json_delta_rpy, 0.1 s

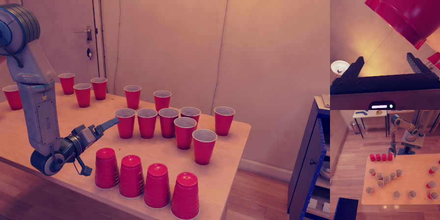R 519 -163 181, 97 23 1, -16 71 -69, 105. Base. Camera 133 -866 620, 62 66 -43, 74 -67 3

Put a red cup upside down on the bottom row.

{"arm": {"position": {"x": 7.1, "y": 10.3, "z": 6.7}, "rotation": {"roll": -9.7, "pitch": -0.7, "yaw": -1.0}, "grip": 1.00}}
